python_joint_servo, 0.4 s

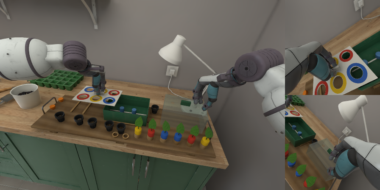R joints 116 77 -62 110 89 -77 14, 673 -413 1144, -1 0 -100, 94 34 -1, 25, tips 21 35 153, 34 81 154, 9 81 154. L joints 132 42 -89 112 66 -81 71, 753 84 1078, 0 0 -100, -100 1 0, 3, tips 22 -46 153, 34 -69 155, 9 -70 154. Torso joints 384. Base. Camera 171 -193 1488, 82 6 -56, 13 -99 8
right.servo_j([2.030, 1.351, -1.074, 1.926, 1.558, -1.347, 0.241])
right.gripper.move(0.025)
right.move_thumb(0.021, 0.035, 0.153)
right.move_index(0.034, 0.081, 0.154)
right.move_middle(0.009, 0.081, 0.154)
left.servo_j([2.307, 0.738, -1.561, 1.949, 1.154, -1.422, 1.234])
left.gripper.move(0.003)
left.move_thumb(0.022, -0.046, 0.153)
left.move_index(0.034, -0.069, 0.155)
left.move_middle(0.009, -0.070, 0.154)
torso.move(0.384)
base.move(0.000, 0.000, 0.000)

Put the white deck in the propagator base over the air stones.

right.servo_j([2.035, 1.350, -1.071, 1.928, 1.558, -1.352, 0.244])
left.servo_j([2.320, 0.643, -1.566, 1.922, 1.152, -1.447, 1.296])
left.gripper.move(0.000)
left.move_thumb(0.024, -0.062, 0.147)
left.move_index(0.032, -0.061, 0.152)
left.move_middle(0.008, -0.062, 0.151)
torso.move(0.383)
